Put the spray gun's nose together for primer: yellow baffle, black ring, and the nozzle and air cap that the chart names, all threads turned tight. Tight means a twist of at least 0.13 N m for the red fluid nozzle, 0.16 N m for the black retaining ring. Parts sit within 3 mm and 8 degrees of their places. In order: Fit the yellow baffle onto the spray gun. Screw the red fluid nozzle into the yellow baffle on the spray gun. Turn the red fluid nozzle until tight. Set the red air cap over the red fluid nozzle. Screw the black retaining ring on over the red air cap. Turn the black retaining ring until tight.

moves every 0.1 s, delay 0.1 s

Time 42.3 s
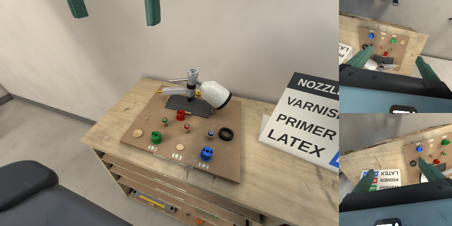C544 R560518278500600500407500537110e610493227 L479509308500600499407500538110e412491304 E522544

hold
B501502503
B504507511
B508513522
B512520533
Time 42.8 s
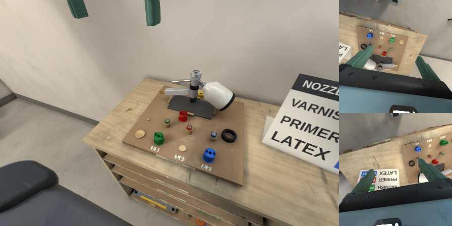C543 R560518278499600500407499537110e610493227 L479509308500600499407500538110e412491304 E522544

B515526542
B517530548
B518533553
B519534556
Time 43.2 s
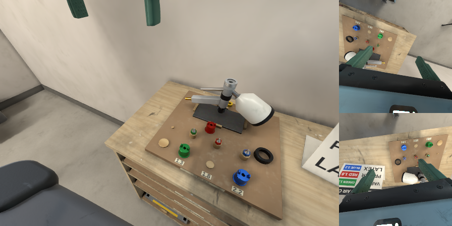C544 R560518278500600500407500537110e610493227 L479509308500600499407500538110e412491304 E522544

B519534556
B518533554
B517531549
B515526543
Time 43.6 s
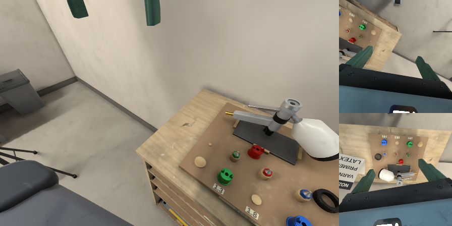C544 R560518278500600500407500537110e612493223 L479509308500600499407501538110e415491303 E522544

B512521535
B509515525
B505508514
hold
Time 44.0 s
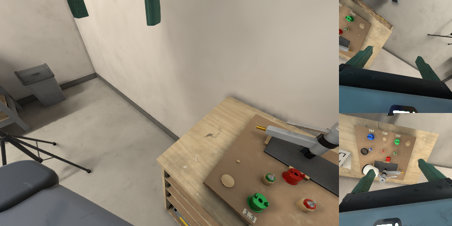C544 R560518278500600500407500537110e610493226 L479509308500600499407501538110e412491303 E522544

hold
hold
hold
hold
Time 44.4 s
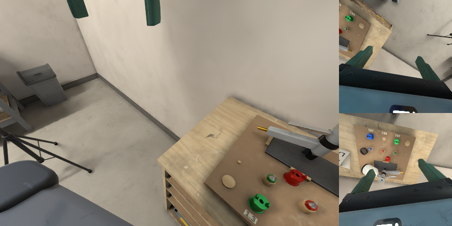C544 R560518278500600500407500537110e610493227 L479509308500600499407500538110e412491304 E522544

E500496
E500479
E484467
E445473
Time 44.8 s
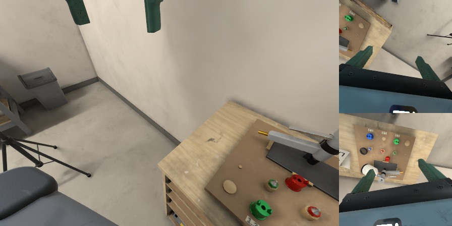C540 R559519278500600500407500536110e610494227 L478510307500600499407500536110e411492302 E521540

E403485
E371495
E355499
E352500
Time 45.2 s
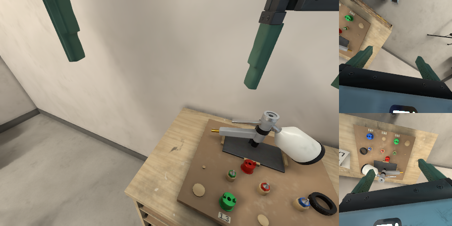C537 R529520300500600500401500488110e598495280 L444511288500600499401500488110e388493252 E493538

E359500
E377500
E404500
E438500
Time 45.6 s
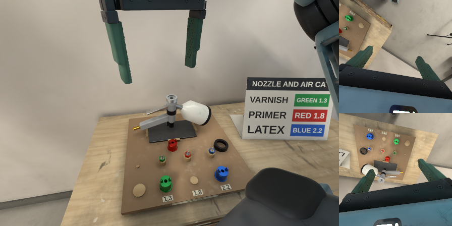C537 R487520306500600500423500436110e555495326 L421511249501600500423500437110e393493189 E461538

hold
hold
hold
hold
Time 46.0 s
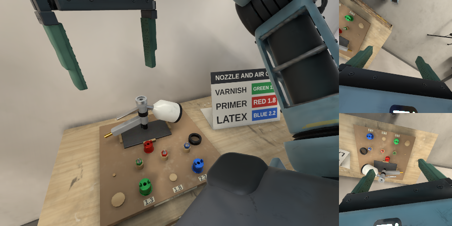C537 R478520304500600500430500428110e544495331 L420511241501600500430500429110e398493177 E454538

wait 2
R500500501500500500496
R499501508
R498504517500500500492
R496511528
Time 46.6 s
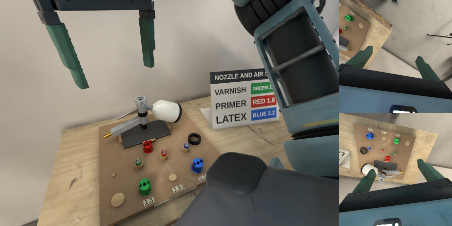C537 R478520307500600500430500428099e545497332 L420511241501600500430500429110e398493177 E454538

R495518537500500500492
R494522543e505517511
R494525544500500500491e504517510
R494527544e503517509
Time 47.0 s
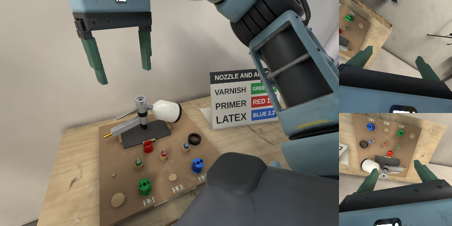C537 R476529323500600499430499428083e546504337 L420512241501600500430500429110e398493177 E454538

R494528544501501500491
R494529544501506500500
R494530543501512500491
R494531541501521500500
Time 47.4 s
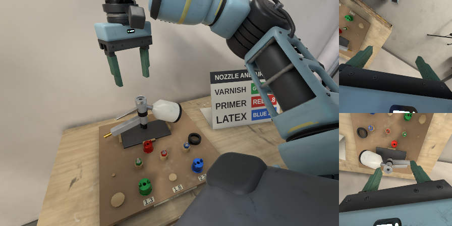C537 R473541343500600500426500433065e546512341 L420511241501600500430500429110e398493177 E454538

R494532541501529500491
R495534540500532500500
R495535538500533500491e493512503
R495537536501534500500e491512503
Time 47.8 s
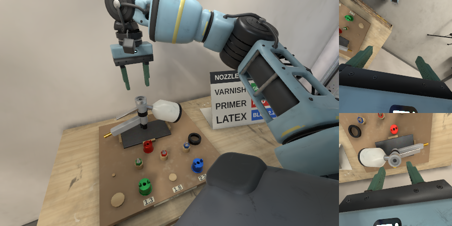C537 R471556361501600499404500470047e543518343 L420511241501600500430500429110e398493177 E454538

R494538534501534501497e490514503
R495542532501534501500
R496544528501533500500
R496544522501528500500
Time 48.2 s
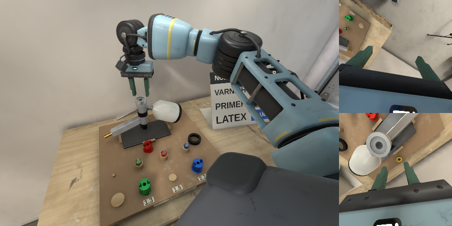C537 R469574376500600499402501522042e538526344 L420512241501600500430500429110e398493177 E454538

R497542516501522501500
R498534509501514501500
R499523503500506500500
R499512500
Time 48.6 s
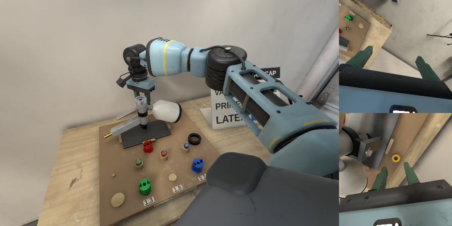C537 R468591382500600500412500548042e535533345 L420512241501600500430500429110e398493177 E454538

hold
hold
hold
hold
hold
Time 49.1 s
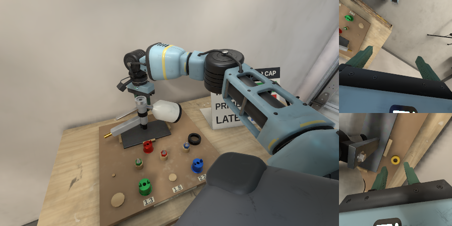C537 R468593382500600500413500549042e535534345 L420512241501600500430500429110e398493177 E454538

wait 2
R501499500
hold
R500500500
hold
R500506500
R500514499
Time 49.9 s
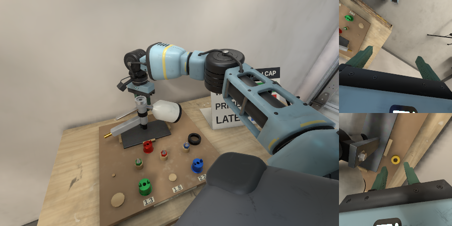C537 R468593382500600500413500549042e535534345 L420512241501600500430500429110e398493177 E454538

R500521499
R500525500
R500523501
R500517500
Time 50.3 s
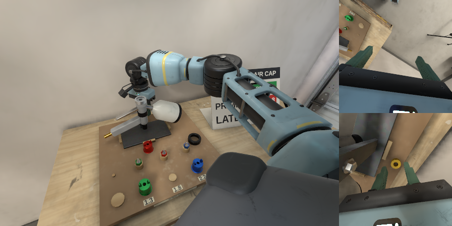C537 R468602382500600500413501549042e535539345 L420512241501600500430500429110e398493177 E454538

R500510500
hold
hold
hold
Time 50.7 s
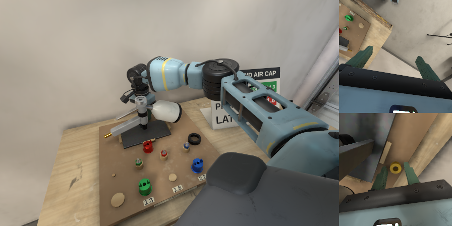C537 R468606382500600500413500549042e535540345 L420512241501600500430500429110e398493177 E454538

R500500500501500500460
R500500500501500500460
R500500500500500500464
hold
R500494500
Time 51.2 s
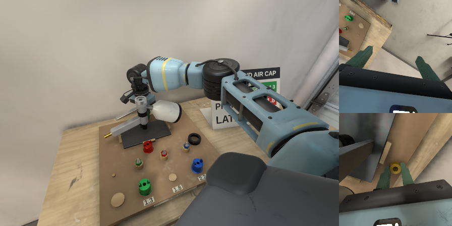C537 R468606382500600500413500549026e535540345 L420512241501600500430500429110e398493177 E454538

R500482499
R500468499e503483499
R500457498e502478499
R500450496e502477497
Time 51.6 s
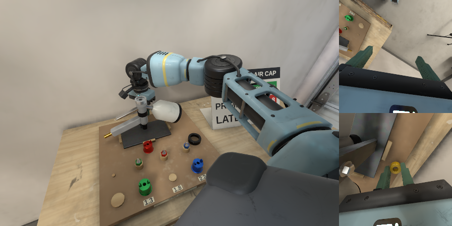C537 R468593381500600501413500549027e536533345 L420511241501600500430500429110e398493177 E454538

R501447494e502474496
R502448490
R502449486
R503452481
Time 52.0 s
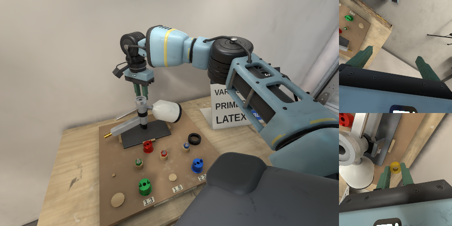C537 R468573378500600501413500548026e538523343 L420512241501600500430500429110e398493177 E454538

R504454475
R505463468
R506476462
R505490466
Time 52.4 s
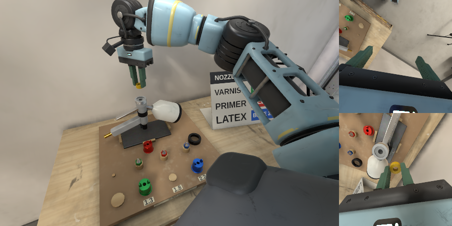C537 R470555366500600501413500549026e543515342 L420512241501600500430500429110e398493177 E454538

R503503478
R501509489
hold
hold
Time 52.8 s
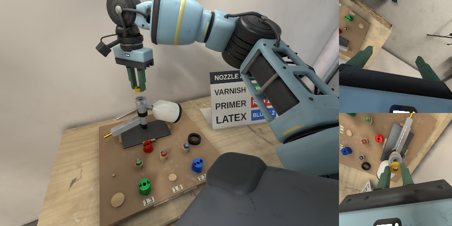C537 R471555357500600501413500549026e546516342 L420512241501600500430500429110e398493177 E454538

hold
R500508500
R501515501
R501515501e504503501
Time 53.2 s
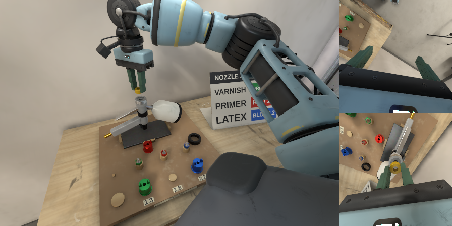C537 R471557357501600500413500549026e546517343 L420512241501600500430500429110e398493177 E454538

R500512501500500501500
R499508500
R500505500
R500504500
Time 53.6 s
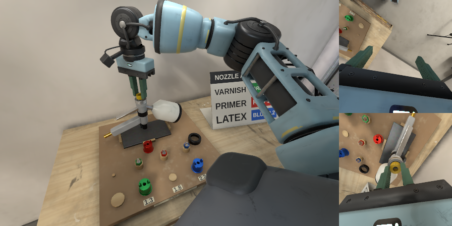C537 R472562357500600500413500548026e547518343 L420511241501600500430500429110e398493177 E454538

R500503500
R500502500
hold
hold
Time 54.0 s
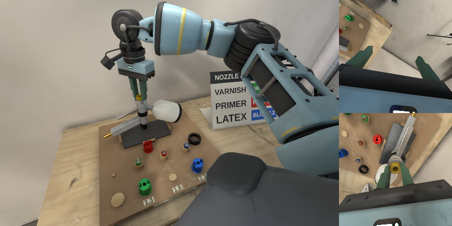C537 R472563357500600500413500549026e547518343 L420511241501600500430500429110e398493177 E454538

hold
R500500500500500500514
hold
hold
hold
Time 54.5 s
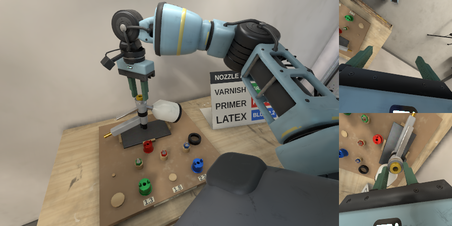C537 R472563357500600500413500549040e547518343 L420511241501600500430500429110e398493177 E454538

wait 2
R501489498
R504480495
R510482485500495500500
R516491475500489500500
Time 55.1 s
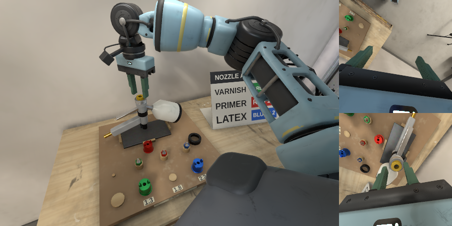C537 R473558355500600500412499548040e550516342 L420511241501600500430500429110e398493177 E454538

R522505468500481500500
R524518465500475499496e526507502
R523528465499473499500e524510502
R521533467499472500496
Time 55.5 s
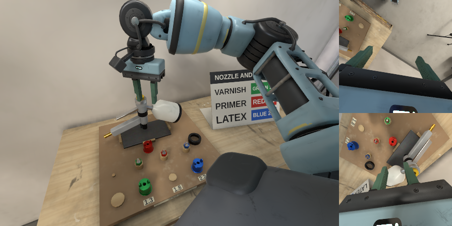C537 R482562341500600501402500518036e560519343 L420511241501600500430500429110e398493177 E454538

R520538471499472500500
R518540474499473499500
R514541479499475499500
R510540484500479500500
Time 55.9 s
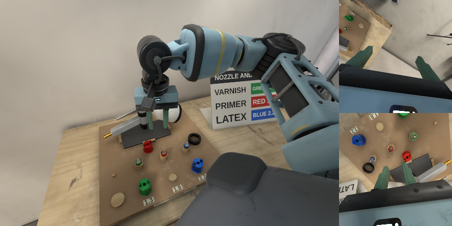C537 R491579329500600500403500476033e567528345 L420511241501600500430500429110e398493177 E454538

R506532491500488500500e503509501
R502522497
R500511499
R500504500500500500500
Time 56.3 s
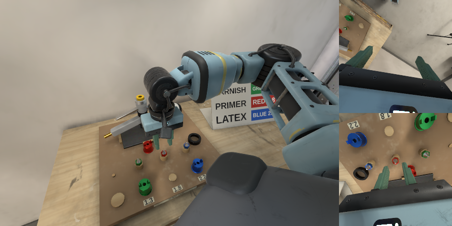C537 R493591325500600500408500462033e568531345 L420512241501600500430500429110e398493177 E454538

R500500500
hold
R500501500
R500507501
R500514501
